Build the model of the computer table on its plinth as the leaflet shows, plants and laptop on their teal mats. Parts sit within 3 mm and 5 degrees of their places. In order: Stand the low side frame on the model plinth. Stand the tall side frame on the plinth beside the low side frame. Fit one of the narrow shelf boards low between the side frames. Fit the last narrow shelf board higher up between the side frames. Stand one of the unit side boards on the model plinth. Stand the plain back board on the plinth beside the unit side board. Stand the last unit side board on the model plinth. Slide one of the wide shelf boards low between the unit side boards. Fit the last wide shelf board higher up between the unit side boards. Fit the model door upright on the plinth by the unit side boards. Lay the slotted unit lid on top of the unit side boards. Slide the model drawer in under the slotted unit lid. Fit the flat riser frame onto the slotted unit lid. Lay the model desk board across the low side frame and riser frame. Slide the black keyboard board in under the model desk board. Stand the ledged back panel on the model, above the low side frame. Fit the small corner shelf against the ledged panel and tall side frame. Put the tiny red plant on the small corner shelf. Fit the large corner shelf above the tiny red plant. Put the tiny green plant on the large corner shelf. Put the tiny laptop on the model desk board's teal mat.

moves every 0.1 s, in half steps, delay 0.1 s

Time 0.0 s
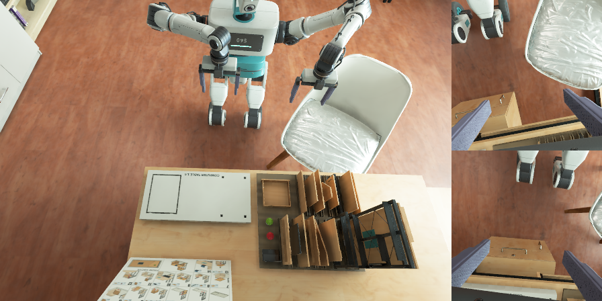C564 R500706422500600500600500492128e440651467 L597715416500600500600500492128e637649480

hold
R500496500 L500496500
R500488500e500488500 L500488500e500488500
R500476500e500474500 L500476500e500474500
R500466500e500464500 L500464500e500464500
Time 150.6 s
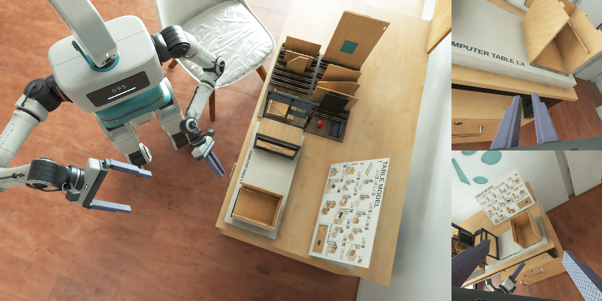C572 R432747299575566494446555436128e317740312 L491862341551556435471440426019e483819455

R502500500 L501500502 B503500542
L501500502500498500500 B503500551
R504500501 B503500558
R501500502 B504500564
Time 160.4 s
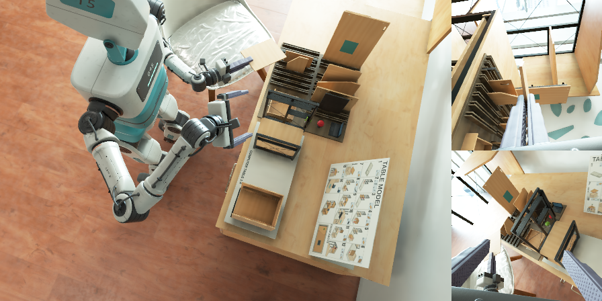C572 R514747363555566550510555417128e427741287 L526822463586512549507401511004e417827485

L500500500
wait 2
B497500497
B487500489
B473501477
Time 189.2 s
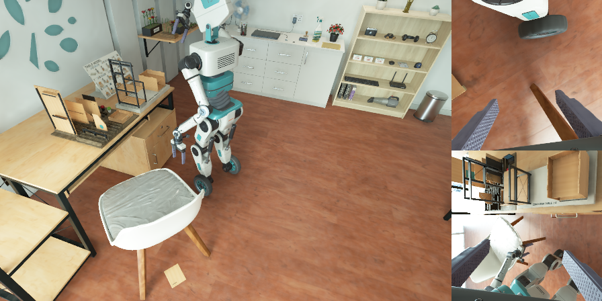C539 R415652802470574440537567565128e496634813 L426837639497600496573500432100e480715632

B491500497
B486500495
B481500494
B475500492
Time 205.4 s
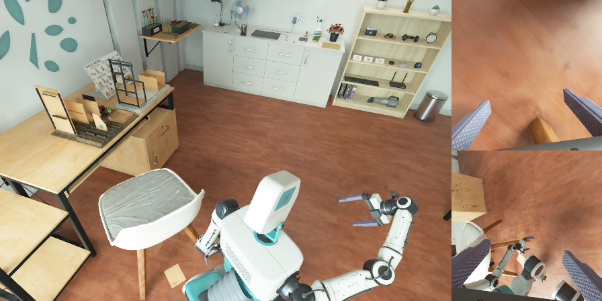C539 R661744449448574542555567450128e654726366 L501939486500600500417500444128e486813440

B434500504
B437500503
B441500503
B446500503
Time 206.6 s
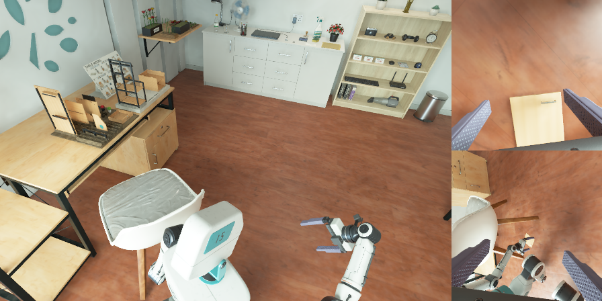C539 R608744416447574541556567451128e604726334 L447939449500600500419500442128e434813404

hold
hold
hold
L495504503
L488508507502502500500
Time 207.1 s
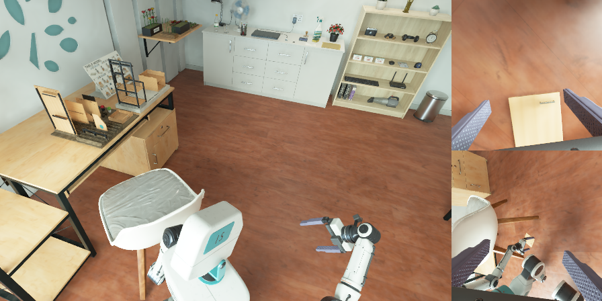C539 R609744416447574541556567451128e604726334 L447939449500600500419500442128e434813404

L480512514505502503500
L477516517507502504500
L475520519505502503500
L475522517505502505500
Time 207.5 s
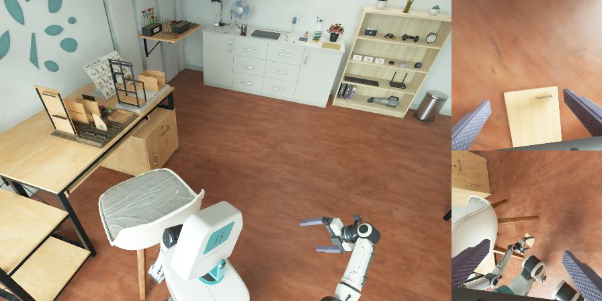C539 R608744416447574541556567451128e604726334 L443942452498600503418500443128e434814406

L483522512
L489520504
L495514503502502500500
L500510502
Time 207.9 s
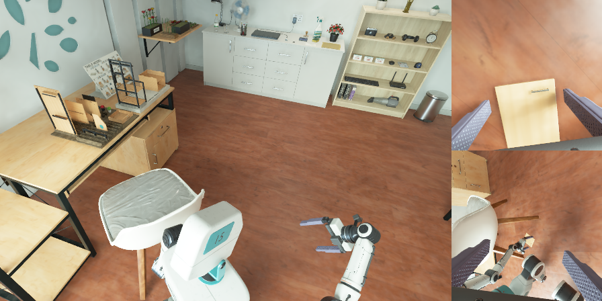C539 R608744416447574541556567451128e604726334 L439946454496600505418500443128e437815412

L500506500
hold
hold
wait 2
L500502500
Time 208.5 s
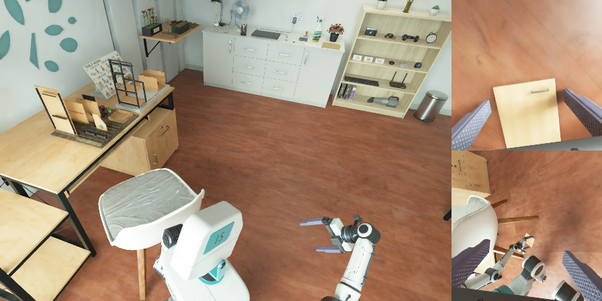C539 R608744416447574541556567451128e604726334 L439948455496600506417500444128e438815414

L500508500
L500510500
L500510500
L500508500
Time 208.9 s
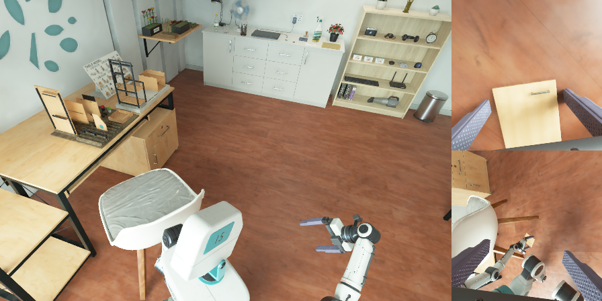C539 R608744416447574541556567451128e604726334 L439949455496600506417500444128e440815416

L500500500
hold
hold
hold
hold
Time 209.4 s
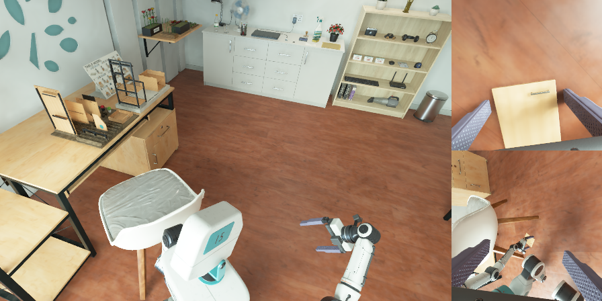C539 R608744416447574541556567451128e604726334 L439949455496600506417500444128e440815416

hold
L502500500500500500460
L502500500500500500460
L500500500500500500460
hold
L500500500500500500460
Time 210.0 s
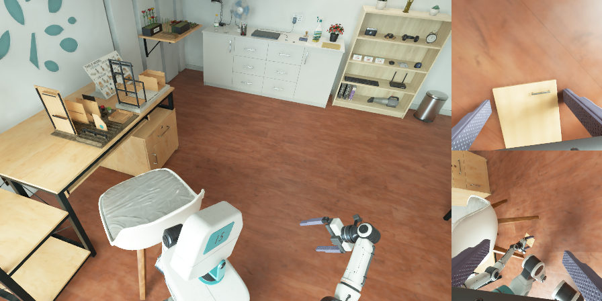C539 R608744416447574541556567451128e604726334 L439949455496600506417500444127e440815416

L500500500500500500490
L500500500500500500490
L500500500500500500490
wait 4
L500496500
L500488500
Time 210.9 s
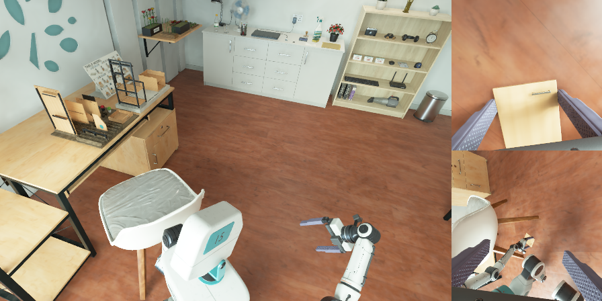C539 R608744416447574541556567451128e604726334 L439949455496600506417500444107e440815416

L503480495
L507472489
L510464486
L512462482
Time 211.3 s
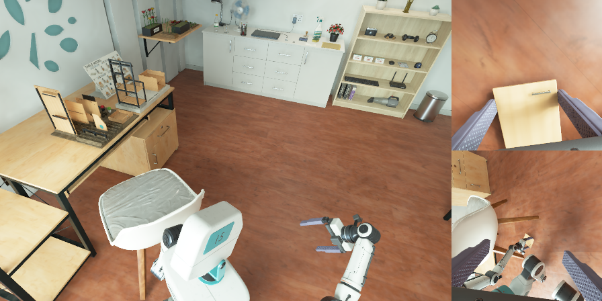C539 R608744416447574541556567451128e604726334 L440944453496600506417500444107e436814410

L512470486
L509480490
hold
L500498498
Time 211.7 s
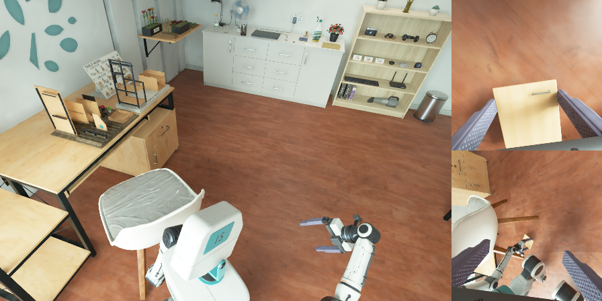C539 R608744416447574541556567451128e604726334 L443938450496600506417500444107e432812401

hold
hold
L511496505498498500500
L524490510
L541480516497498497500
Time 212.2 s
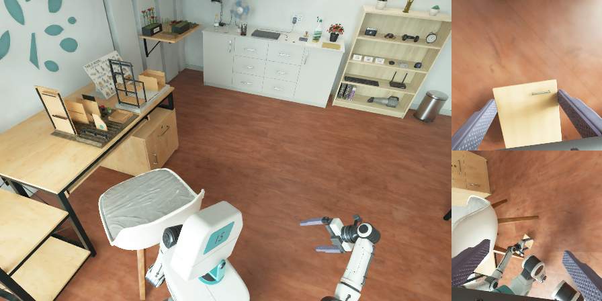C539 R608744416447574541556567451128e604726334 L444937451496600505417500443107e433812401

L557474520497496497500
L567470522495496497500
L568468518495498497500
L569466512e504502511
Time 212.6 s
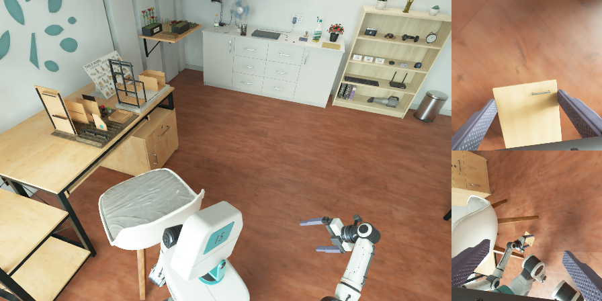C539 R608744416447574541556567451128e604726334 L457931455498600502419500442107e436814402

L569464504499498498500e500500508
L568460500e511502498
L570460498499500498500e510504502
L565462495e504502509
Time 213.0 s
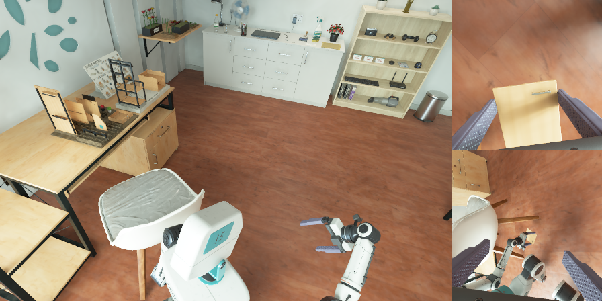C539 R608744416447574541556567451128e604726334 L472923456499600501419500441107e438814403

L557464493e507502504
L545472494e513504497
L530482495
L515490497
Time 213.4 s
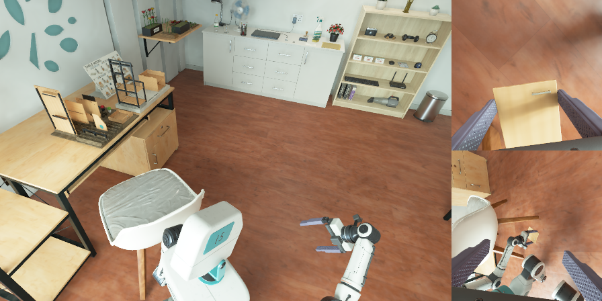C539 R608744416447574541556567451128e604726334 L484916455500600501419500441107e440815403

hold
hold
hold
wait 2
Le491498512
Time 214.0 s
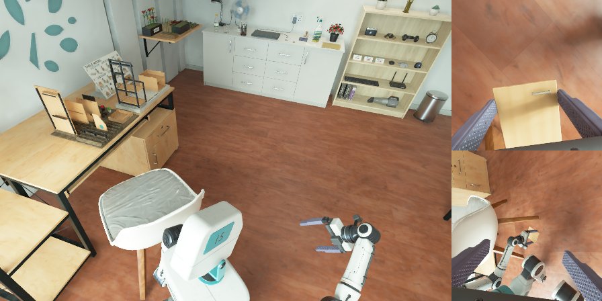C539 R608744416447574541556567451128e604726334 L485915455500600500419500441107e441815403

Le483496519
hold
hold
hold
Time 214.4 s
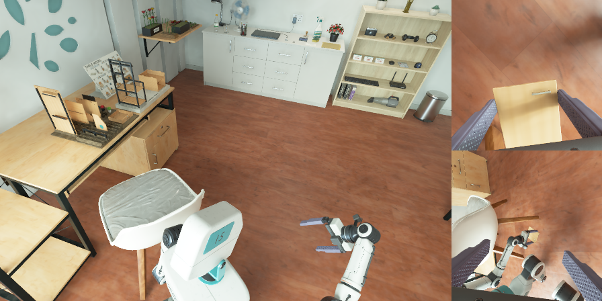C539 R608744416447574541556567451128e604726334 L485915455500600500419500441107e439815405

hold
B504500500
B513500500
B523500500
B532500500
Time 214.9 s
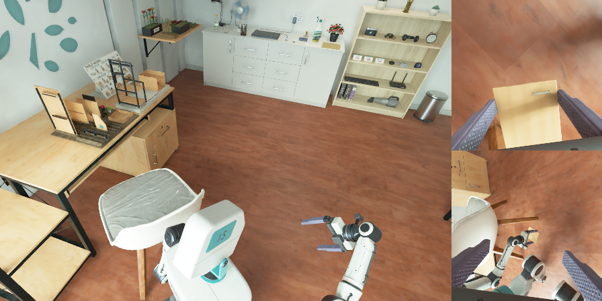C539 R611744418447574541556567451128e606726335 L488915457500600501419500441107e441815406

B540500500
B547500500
B554500500
B559500500
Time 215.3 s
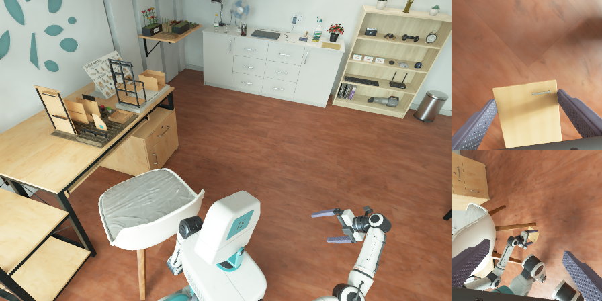C539 R624744428447574541556567451128e620726345 L501915466500600500419500441107e455815416

B563500500
B565500500
B566500500
B566500500
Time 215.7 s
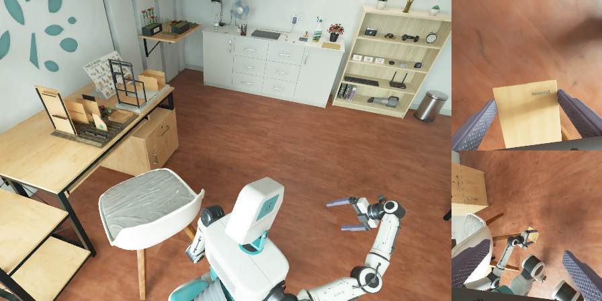C539 R650744446447574541556567451128e642726361 L526915485500600500419500441107e477815433

B565500500
L500500500 B562500500
B558500500
B552500500
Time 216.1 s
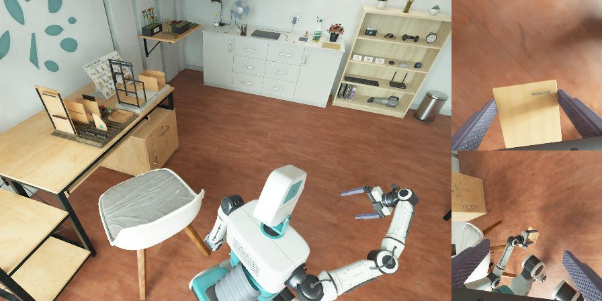C539 R673744463447574541556567451128e666726378 L550915501500600500419500441107e501815450

B546500500
B538500500
B529500500
B520500500
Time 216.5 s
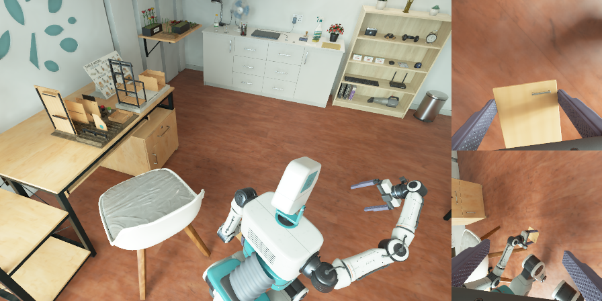C539 R689745474447574541556567451128e683726391 L565915513500600500419500441107e518815462

B511500500
B504500501
B503500503
B508500507
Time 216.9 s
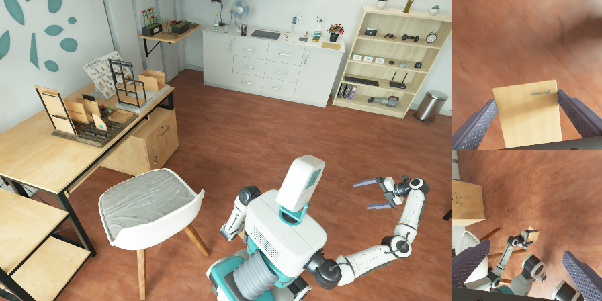C539 R692744477447574541556567451128e688726394 L569915515500600500419500441107e523815466

B513500512
B518500516
B522501519
B526501523
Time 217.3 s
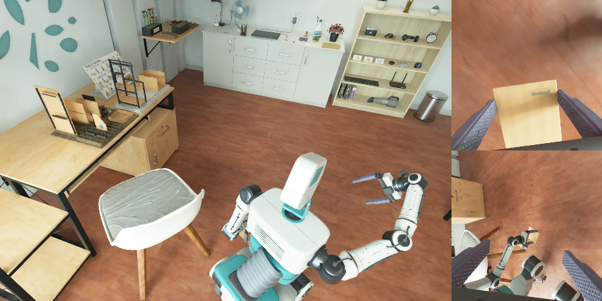C539 R694744484446574539558567453128e693726401 L570915518500600501421500438107e525815467

R500500502 B530501527
B534501531
B538501534
L498500500 B541501537
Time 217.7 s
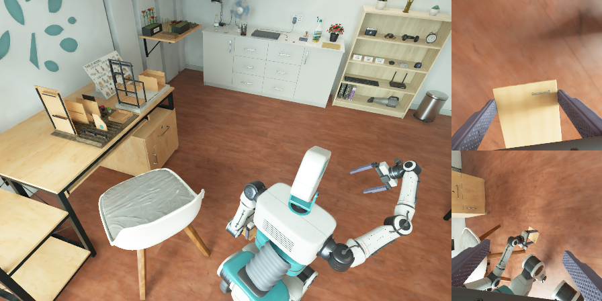C539 R699744505442574534562567459128e703726420 L571915527500600500428500431107e531815471

B545501540
B548502544
B551503547
R498500501 B555503550
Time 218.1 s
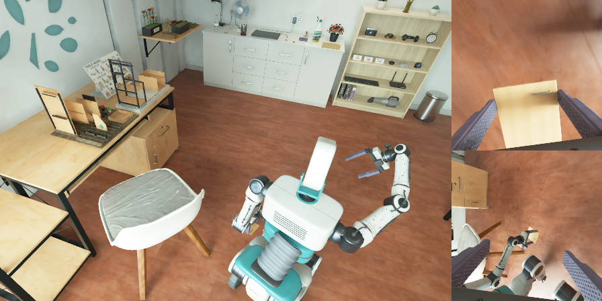C539 R702744535438574526567567467128e717726449 L572915540500600500437500422107e540815478

B558502552
B560503554
B562503557
B565504559
